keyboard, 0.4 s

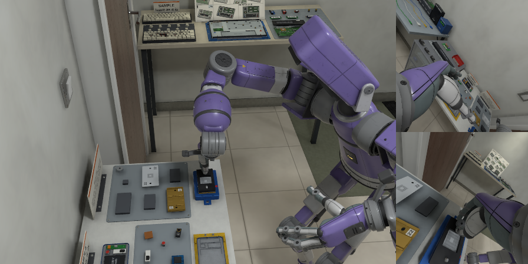R 15 976 1018, 0 100 0, -7 0 100, 15, tips 14 31 124, 23 60 125, 6 61 125, -10 41 58. L 207 687 581, -65 31 69, 62 -31 72, 96, tips 15 12 123, 21 -106 124, 4 -106 125, -13 -107 122. Base. Camera 1029, 0 63 78, 100 1 0

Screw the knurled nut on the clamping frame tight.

R> e52 x15 ring 0 1 -1
